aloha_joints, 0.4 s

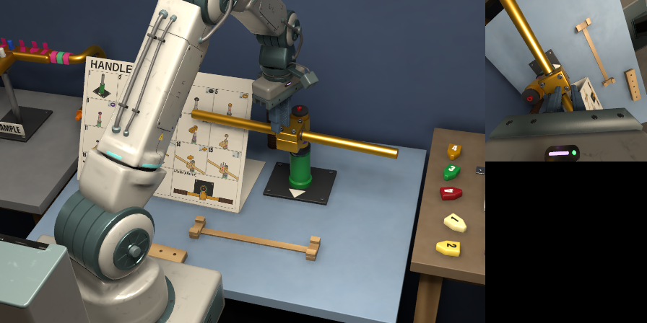R joints 23 36 14 99 -12 47 -68, 577 -113 1005, 0 0 -100, -90 43 0, 19. Torso joints 605. Base. Camera -553 -461 1860, 73 28 -63, 31 -95 -6
[0.397, 0.629, 0.249, 1.722, -0.205, 0.812, -1.179, 0.17, 0.605, 0.000, 0.000, 0.000]

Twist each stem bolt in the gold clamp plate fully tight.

[0.396, 0.634, 0.248, 1.724, -0.207, 0.806, -1.177, 0.00, 0.605, 0.000, 0.000, 0.000]
